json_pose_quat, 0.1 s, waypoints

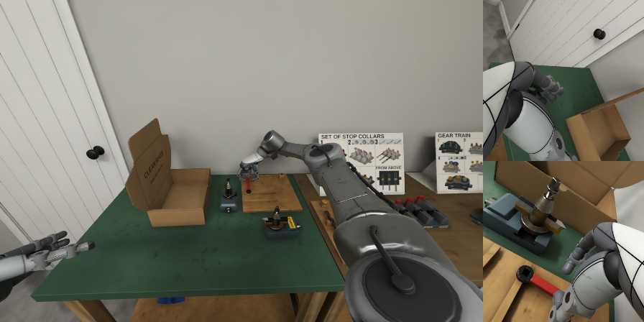R 711 -503 54, -6 5 -100, 58 82 0, 14, tips 16 30 122, 18 72 123, 7 47 80, -11 43 71. L 519 89 258, 43 -86 -29, -77 -51 37, 104, tips 9 10 133, 25 -112 135, 6 -113 135, -11 -113 131. Base. Camera 130 -54 573, 72 -50 -49, -57 -82 0
{"right": {"position": [0.711, -0.503, 0.054], "rotation": [0.037, -0.302, -0.952, -0.013], "gripper": 0.014, "thumb": [0.016, 0.030, 0.122], "index": [0.018, 0.072, 0.123], "middle": [0.007, 0.047, 0.080], "ring": [-0.011, 0.043, 0.071]}, "left": {"position": [0.519, 0.089, 0.258], "rotation": [0.408, 0.753, -0.278, 0.435], "gripper": 0.104, "thumb": [0.009, 0.010, 0.133], "index": [0.025, -0.112, 0.135], "middle": [0.006, -0.113, 0.135], "ring": [-0.011, -0.113, 0.131]}, "base": [0.000, 0.000, 0.000]}

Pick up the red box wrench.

{"right": {"position": [0.710, -0.504, 0.027], "rotation": [0.036, -0.302, -0.953, -0.012], "gripper": 0.013}, "left": {"position": [0.519, 0.090, 0.258], "rotation": [0.409, 0.752, -0.278, 0.436]}}
